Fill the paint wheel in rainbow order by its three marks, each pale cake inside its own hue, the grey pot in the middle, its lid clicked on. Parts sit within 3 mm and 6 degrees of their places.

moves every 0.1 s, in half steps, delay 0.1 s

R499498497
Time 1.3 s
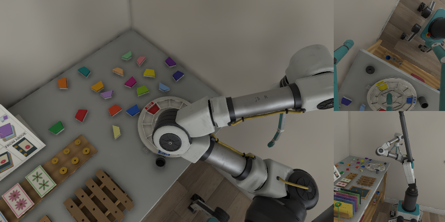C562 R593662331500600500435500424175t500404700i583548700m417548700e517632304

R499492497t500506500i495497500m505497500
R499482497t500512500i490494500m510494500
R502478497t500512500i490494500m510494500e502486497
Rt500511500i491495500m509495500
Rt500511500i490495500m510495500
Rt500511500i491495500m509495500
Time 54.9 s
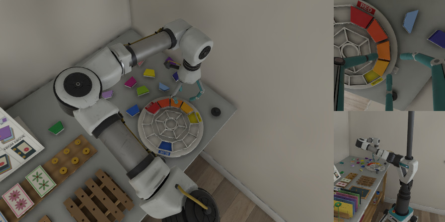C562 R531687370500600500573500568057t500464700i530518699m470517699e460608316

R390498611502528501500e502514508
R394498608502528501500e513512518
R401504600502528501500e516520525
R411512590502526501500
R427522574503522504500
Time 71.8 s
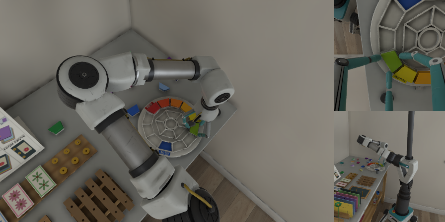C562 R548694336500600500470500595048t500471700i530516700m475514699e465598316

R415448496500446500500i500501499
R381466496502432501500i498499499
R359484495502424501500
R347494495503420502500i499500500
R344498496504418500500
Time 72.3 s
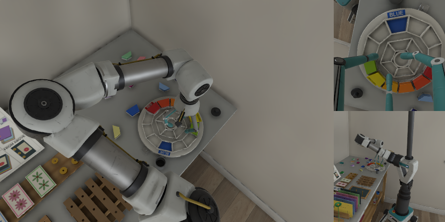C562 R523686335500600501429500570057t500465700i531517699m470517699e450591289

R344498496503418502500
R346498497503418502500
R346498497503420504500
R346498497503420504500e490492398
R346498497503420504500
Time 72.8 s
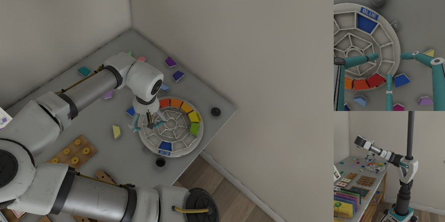C562 R490687335499600503402498519057t500465700i531518699m470517699e443589261

R344498496502418505500
R346496497503420506500
R346498497502420505500
R346498497502420505500e502498476
R346498497502418505500
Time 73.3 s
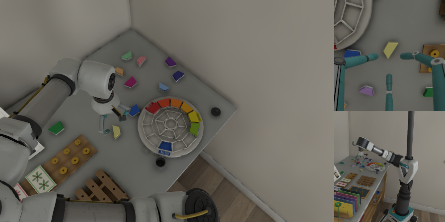C562 R460687335495600503406496466057t500465700i531518699m470517699e443589250

R345496498501418507500
R348496498501420507500
R350498499499422506500
R360504497499426506500e489518535
R375512499499434506500e489520544
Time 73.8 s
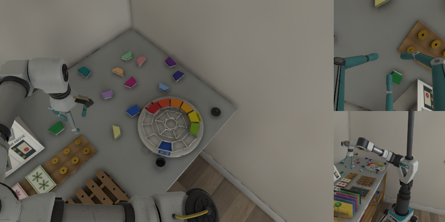C562 R424687335492600497445493417057t500465700i531518699m470517699e442590250

R396522497499442506500
R420530499500452504500
R446534498501464503500
R470534500501476503500
R489524499501486503500
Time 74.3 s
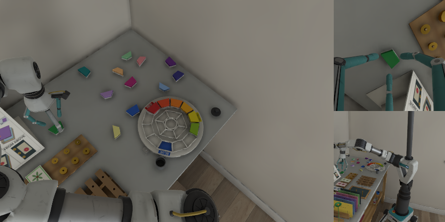C562 R408693334491599494475492404057t500465700i531518699m470517699e440594255

R498512499
hold
R503498499
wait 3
R504506497
R505516496
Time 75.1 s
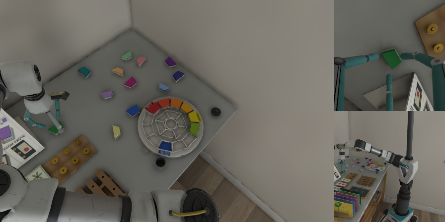C562 R406695334491599494479492403057t500465700i531518699m470517699e440596256

R503522495
R502522497
hold
hold
hold
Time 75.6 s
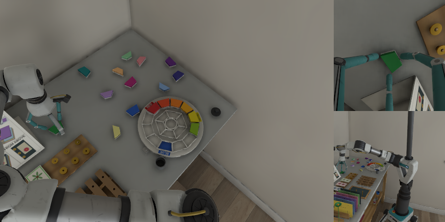C562 R407700334491599494479492403057t500465700i531518699m470517699e439598256

R504498497
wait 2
Rt500505500i496498500m505498500
hold
Rt500505500i496498500m504498500
Rt500505500i496497500m504497500
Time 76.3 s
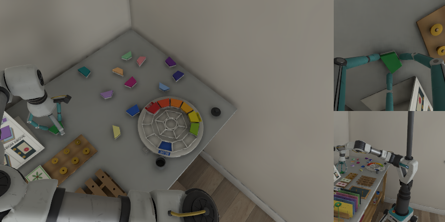C562 R407700334491599494479492403048t500469700i527516699m474515699e439598256

Rt500505500i496497500m504497500
Rt500505499m504497500
Rt500506499i496497500m505498500
Rt500506499i495497500m506499500
Rt500505500m506500500
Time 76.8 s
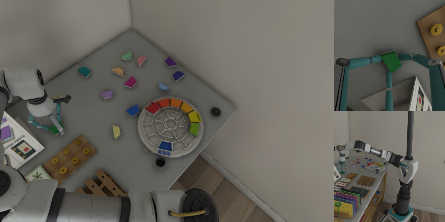C562 R407700334491599494479492403041t500475699i527515700m478512700e439598256

Ri493496499m506501499
Rt500502500
Rt500501499m505502498
hold
hold
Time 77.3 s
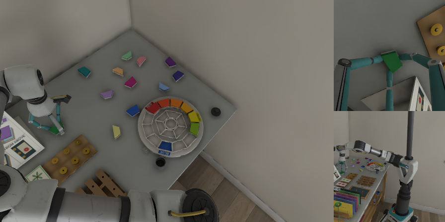C562 R407700334491599494479492403039t500477700i527516701m479512700e439598256

R503480499500502500500
R505462498500506500500e505488503
R523440497500524500500e512472491
R547428494500546500500
R585432492500570500500
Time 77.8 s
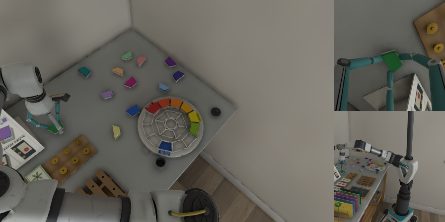C562 R408694334490599494472492404040t500477699i528516701m480513699e441593254

R616448489500584500500
R640470487500592500500e511482451
R650484485500596500500e509488459
R655494485501598498500e505498471
R655496485499598497500
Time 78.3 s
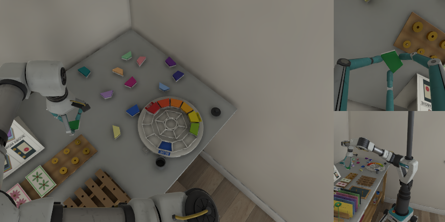C562 R433686332488599501421491439040t500477699i528516701m480513699e444588243

R654498487499596497500
R652498486498596499500
R654498487500596500500
R652498486500598500500e490516522
R652496486499598497500e489516533
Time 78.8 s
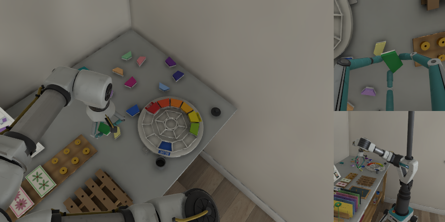C562 R465686330491599508401491505040t500477699i528516701m480513699e443589242

R652496486499598497500
R652498486499596497500
R654498487500596500500
R654498487500598500500
R653498489498598499500
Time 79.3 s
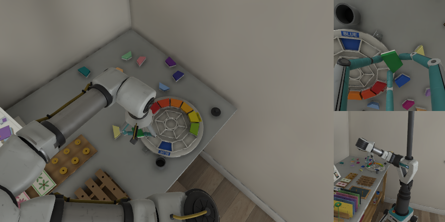C562 R494686328498599511423491564040t500477699i528515701m480513699e442591252

R651498488499596497500
R646498490499594497500
R637498489501586498500
R622500490500578500500
R601510492500564500500
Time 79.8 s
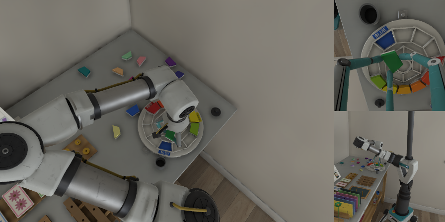C562 R525686325506599509482492598040t500477699i528515701m480513699e444594279

R577518493500552500500
R551524494501538498500
R530524496499524497500
R515516497499512497500
hold
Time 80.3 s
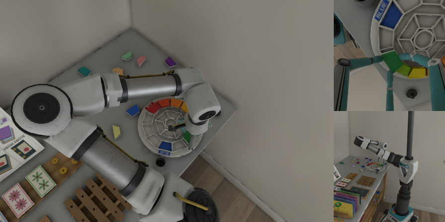C562 R541690324509599506519492598040t500477699i528515701m480513699e451598298

hold
hold
R502506497502502501500
R503514495
R503520495500504500500
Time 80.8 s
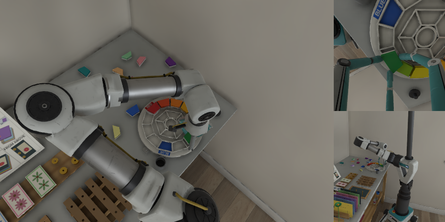C562 R542692324510599506521492597040t500477699i528515701m480513699e451598299

R502520497500502500500
R504516497
R504514497
R503510499
R503508499
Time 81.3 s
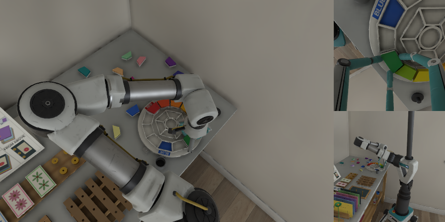C562 R542696323510599506522492597040t500477699i528516701m480513699e451599300

hold
hold
R503500499t500498501m499498501
Rt500497501m498497501
Rt500496501m497497501
